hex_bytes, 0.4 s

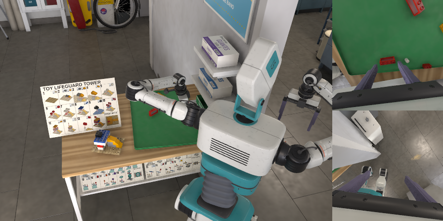R 635 943 1069, 0 100 0, 84 0 -54, 128. L 140 1172 1399, 20 98 4, -20 0 98, 74. Base. Camera 1246, 1 64 77, 100 -2 0

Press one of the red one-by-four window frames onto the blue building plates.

80080080080080080000080E8058918008067F76B6800800800
